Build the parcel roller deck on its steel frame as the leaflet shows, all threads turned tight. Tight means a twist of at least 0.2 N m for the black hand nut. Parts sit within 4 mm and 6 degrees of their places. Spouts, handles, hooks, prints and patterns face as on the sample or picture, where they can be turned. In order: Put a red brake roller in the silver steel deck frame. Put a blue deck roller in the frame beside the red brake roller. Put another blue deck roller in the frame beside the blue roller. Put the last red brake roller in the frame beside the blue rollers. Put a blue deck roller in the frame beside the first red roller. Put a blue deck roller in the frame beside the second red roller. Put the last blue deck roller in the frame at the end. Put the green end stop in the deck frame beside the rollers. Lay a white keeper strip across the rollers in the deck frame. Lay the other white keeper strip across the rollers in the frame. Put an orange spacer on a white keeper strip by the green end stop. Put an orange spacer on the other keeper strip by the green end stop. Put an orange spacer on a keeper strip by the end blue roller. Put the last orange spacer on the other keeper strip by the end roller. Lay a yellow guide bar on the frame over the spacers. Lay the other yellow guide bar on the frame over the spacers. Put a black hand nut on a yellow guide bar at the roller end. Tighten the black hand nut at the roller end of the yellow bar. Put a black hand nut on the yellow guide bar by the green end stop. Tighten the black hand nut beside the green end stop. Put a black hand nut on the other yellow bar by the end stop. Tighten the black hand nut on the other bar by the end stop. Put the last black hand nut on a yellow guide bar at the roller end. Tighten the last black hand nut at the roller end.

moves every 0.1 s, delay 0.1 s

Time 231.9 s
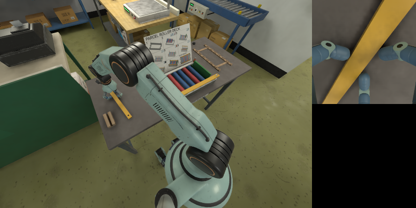C560 R423659361500600500578500563046t500469633i527516632m474516632e481553314 E469560

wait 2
R500500500
Rt500510500i490494500m510494500
hold
Rt500513500i490494500m510494500
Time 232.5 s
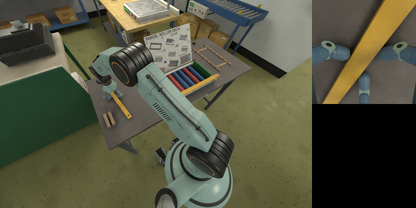C560 R423659361500600501578500563038t500473633i523514633m477514633e481553314 E469560

Rt500498499i502500499m510493499
Rt500501497i498497497m502496497
Rt500503496i495494495m504495495
R500501500t500507496i493495496m503496495
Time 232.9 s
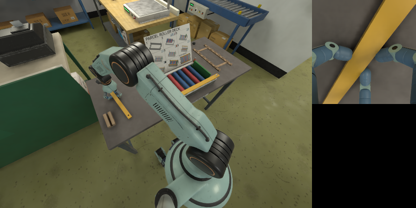C560 R423659361500600500578500563033t500472633i521513632m482512633e481553314 E469560

Rm504496496
Rt500506498i496496498
hold
hold
R500491500
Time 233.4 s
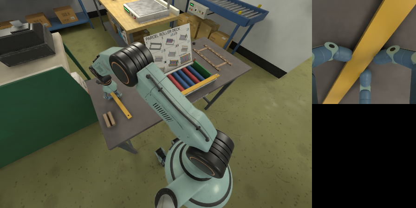C560 R423659361500600501578500563031t500473633i518513631m483513631e481553314 E469560

R502481501
R513474503t500506497m502495498
R527473506
R539480510500498500500
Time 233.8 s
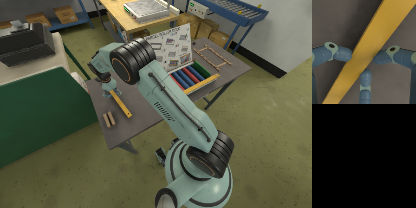C560 R429650362500600501578500563031t500473633i518512632m483512631e487545313 E469560

R546489512500496500500
R542490511500491500500
R533486509500485499500
R522483507500483499500
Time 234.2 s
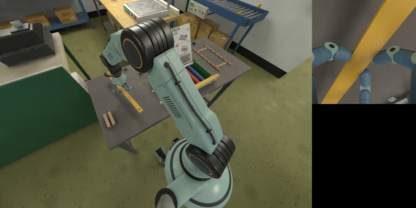C560 R446644366499600501568500573031t500473633i517513632m483512631e497536313 E469560

R515483505500482500500
R511484504500482500500
R509484504499483499500
R511485506499483499500
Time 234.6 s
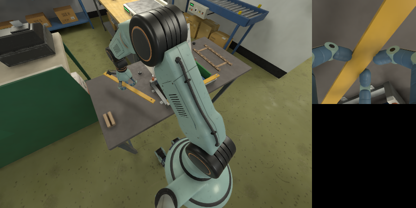C560 R452637368500600501546499589031t500473633i517513632m483512631e501531312 E469560

R516486509500483500500i499495498m502495499
R523487512500482500500
R528489515500482500500
R535490519500483500500
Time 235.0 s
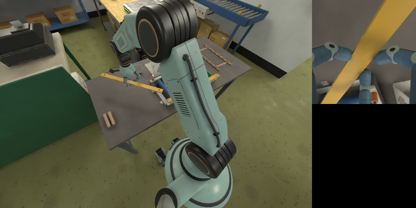C560 R461632373500600501521499598031t500473633i518512632m483512632e507528312 E469560

R541492522500483500500
R544494523500484499500
R545496524500485499500
R545498524500486500500
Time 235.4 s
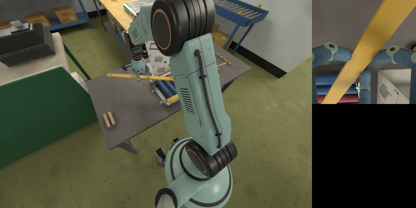C560 R478629382500600501499499600031t500473633i518512632m483512632e515527315 E469560

R546499525500487500500
R545499524500488499500
R545499524500489499500
R545499525500489499500
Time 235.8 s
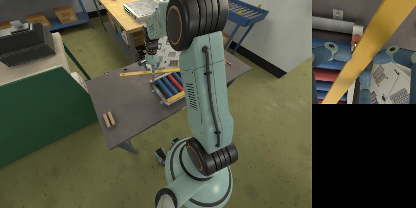C560 R498629393500600500479500598031t500473633i518512632m483512632e523528320 E469560

R545500525500489500500
R546500524500489500500
R545499524501489499500
R544499523501489499500
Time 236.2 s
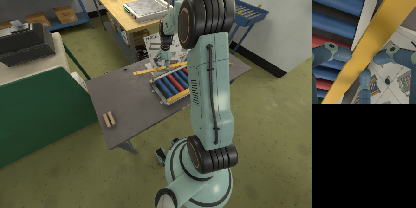C560 R518629404500600500463500593031t500473633i518512632m483512632e531532326 E469560

R540499522500489500500
R531500517500492500500
R521500511501495499500
R510499505
